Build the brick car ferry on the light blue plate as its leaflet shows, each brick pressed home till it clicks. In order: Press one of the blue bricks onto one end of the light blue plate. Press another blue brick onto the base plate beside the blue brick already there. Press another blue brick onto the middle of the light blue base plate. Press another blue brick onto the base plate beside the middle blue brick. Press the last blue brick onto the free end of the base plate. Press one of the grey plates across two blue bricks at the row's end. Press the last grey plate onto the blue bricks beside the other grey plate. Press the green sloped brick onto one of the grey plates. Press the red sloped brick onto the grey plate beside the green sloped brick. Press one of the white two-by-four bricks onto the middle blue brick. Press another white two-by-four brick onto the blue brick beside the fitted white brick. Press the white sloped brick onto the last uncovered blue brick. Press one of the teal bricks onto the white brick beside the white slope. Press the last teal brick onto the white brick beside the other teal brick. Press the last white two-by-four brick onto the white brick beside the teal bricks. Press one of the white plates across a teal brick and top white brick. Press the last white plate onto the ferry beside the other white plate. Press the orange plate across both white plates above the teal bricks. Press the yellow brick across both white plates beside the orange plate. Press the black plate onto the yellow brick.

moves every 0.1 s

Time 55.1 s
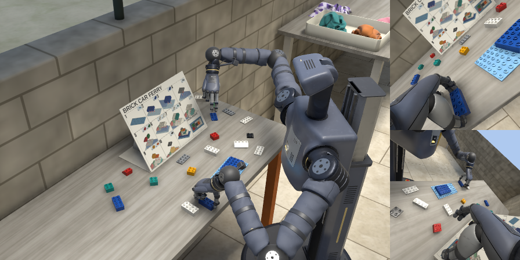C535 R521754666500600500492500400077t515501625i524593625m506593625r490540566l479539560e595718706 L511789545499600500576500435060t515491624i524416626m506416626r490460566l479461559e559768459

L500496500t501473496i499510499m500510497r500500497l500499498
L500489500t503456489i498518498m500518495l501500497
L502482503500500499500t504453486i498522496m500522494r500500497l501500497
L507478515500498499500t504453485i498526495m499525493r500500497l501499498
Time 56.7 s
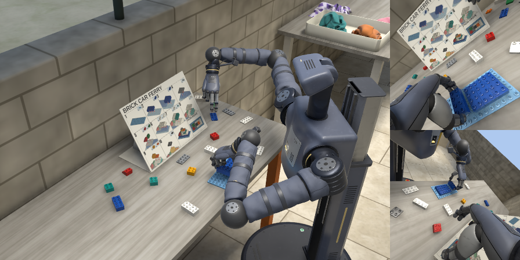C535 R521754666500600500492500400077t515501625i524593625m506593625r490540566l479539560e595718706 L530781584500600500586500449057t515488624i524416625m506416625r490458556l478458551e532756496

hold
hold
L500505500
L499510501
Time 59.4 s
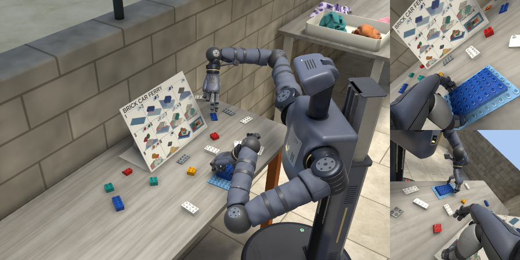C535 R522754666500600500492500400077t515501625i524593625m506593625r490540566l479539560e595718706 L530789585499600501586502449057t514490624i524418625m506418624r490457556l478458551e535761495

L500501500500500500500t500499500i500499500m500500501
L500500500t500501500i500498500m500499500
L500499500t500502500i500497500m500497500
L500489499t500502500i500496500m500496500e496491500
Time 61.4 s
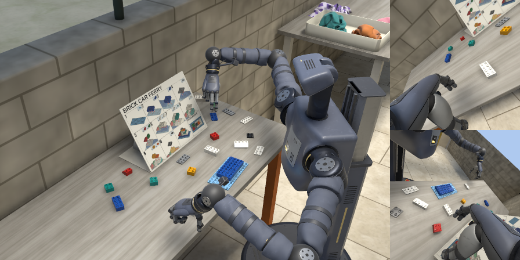C535 R521754666500600500492500400077t515501625i524593625m506593625r490540566l479539560e595718706 L492773498500600501585501447077t515500624i524408625m506407625r490460566l479460559e574743439

L475496442
L474496441499501500500e497494500
L474496441
L475496443
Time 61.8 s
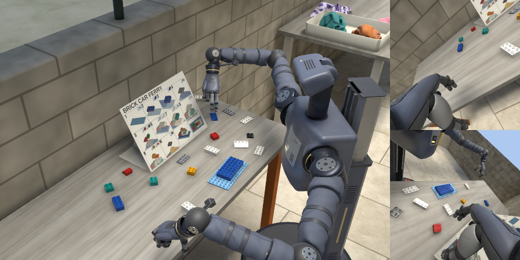C535 R521754666500600500492500400077t515501625i524593625m506593625r490540566l479539560e595718706 L481771475500600501584501446077t515500624i524408625m506407625r490460566l479460559e574741439

L476496445
L479496450499500500500
L483497459
L487498471
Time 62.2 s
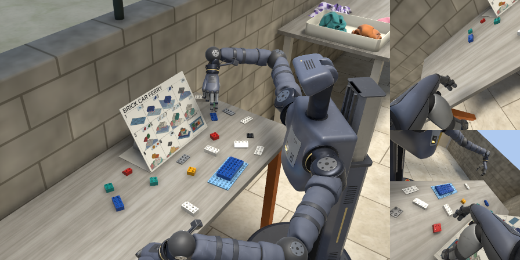C535 R521754666500600500492500400077t515501625i524593625m506593625r490540566l479539560e595718706 L471769452500600501584501445077t515500624i524408625m506407625r490460566l479460559e565740443

L492499482
L496500492
L499500498
hold
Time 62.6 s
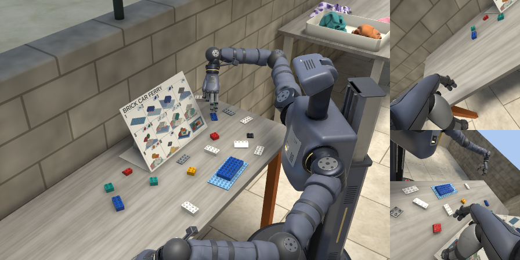C535 R521754666500600500492500400077t515501625i524593625m506593625r490540566l479539560e595718706 L468769445500600500584500445077t515500624i524408625m506407625r490460566l479460559e562739445

hold
L500500500 B500500499
L500500500500501500500 B500500493
B500500480
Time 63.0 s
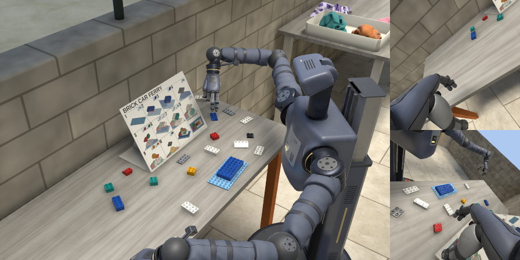C535 R523754667500600500490500400077t515501625i524593625m506593625r490540566l479539560e596718707 L467769447500600500582500443077t515500624i524408625m506407625r490460566l479460559e561739446

L499499502 B500500465
B500500452
R501500502 B500500443
L500500501 B500500435
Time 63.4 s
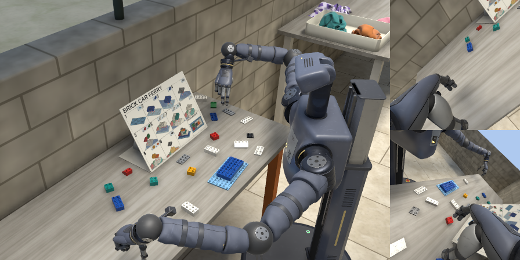C535 R539754681500600500475500403077t515501625i524593625m506593625r490540566l479539560e615718709 L449769473500600500573500431077t515500624i524408625m506407625r490460566l479460559e544739455

B500500430
L500500501 B500500428
B500500429
R501500500 B500500432
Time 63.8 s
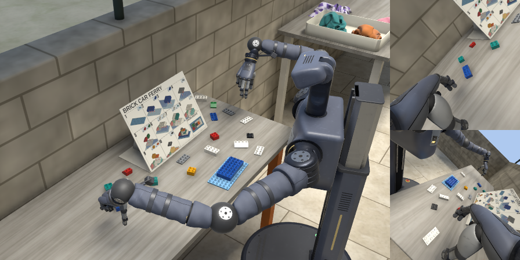C535 R566754697500600500454500411077t515501625i524593625m506593625r490540566l479539560e645718706 L432769514500600500556500417077t515500624i524408625m506407625r490460566l479460559e521739475

B500500439
B500500449
R499500499 B500500460
L500500498 B500500473
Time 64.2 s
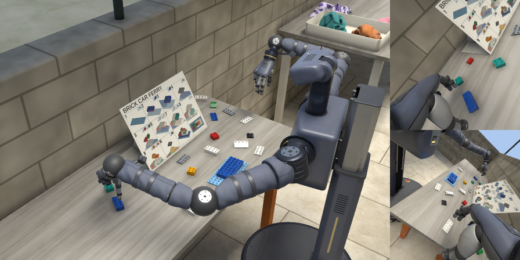C535 R585754703500600500442500419077t515501625i524593625m506593625r490540566l479539560e667718700 L426769542500600500543500410077t515500624i524408625m506407625r490460566l479460559e506739492

B500500487
R499500499 L500500497
hold
hold
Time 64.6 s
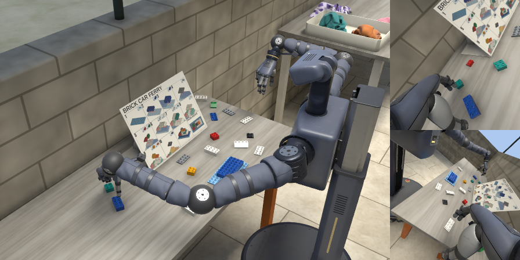C535 R586754703500600500441500419077t515501625i524593625m506593625r490540566l479539560e670718700 L425769543500600500542500409077t515500624i524408625m506407625r490460566l479460559e505739495

hold
L500508501i500499500
L500517501t500501500i500498500m500498500
L500518501
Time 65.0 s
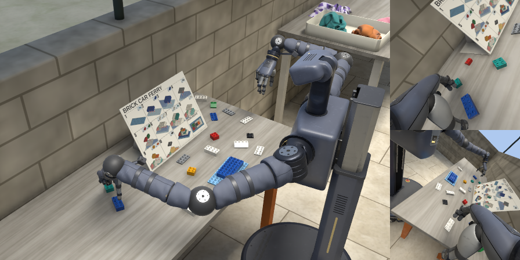C535 R586754704500600500441500419077t515501625i524593625m506593625r490540566l479539560e670718700 L425774544500600500542500409078t515500624i524406625m506406625r490460566l479460559e505740494

L500513500
L501507500
hold
L500500500
hold
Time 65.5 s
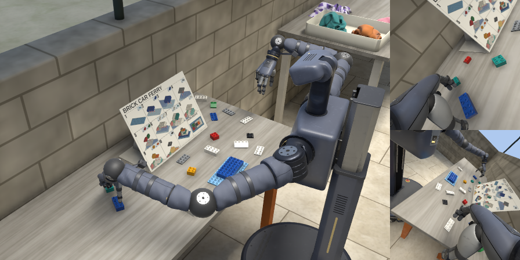C535 R586754704500600500441500419077t515501625i524593625m506593625r490540566l479539560e670718700 L425776544500600500542500409080t514500624i524406625m506405625r490460566l479460559e506742494

L500502500
L499509501
L499517501499499500500
L499523501
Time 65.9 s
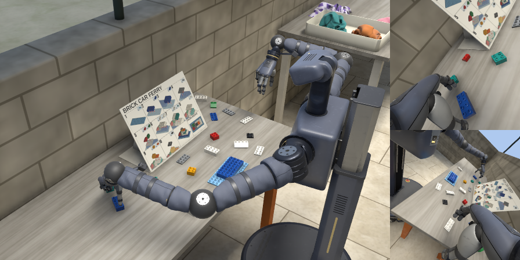C535 R586754704500600500441500419077t515501625i524593625m506593625r490540566l479539560e670718700 L425782544500600499543499410080t514500624i524406625m506405625r490460566l479460559e506743494

L499525500
L500520500
L500513500
L500506500
